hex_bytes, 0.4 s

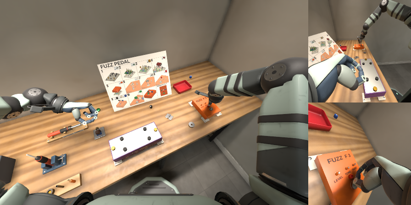R 347 575 443, 1 100 -1, 71 0 71, 0, tips 14 33 90, 16 42 91, 5 37 58, -9 35 51. L -241 414 226, 51 66 -56, -75 1 -66, 0, tips 14 -33 90, 16 -43 91, 6 -37 57, -8 -35 51. Base. Head 0 52. Camera 646, 0 79 62, 100 0 0

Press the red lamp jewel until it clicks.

7FA7FD84F800800800FFF8007F2803800800800800800800800800800800800800800800800FFF800800800800800800800800800800800800800800800800800
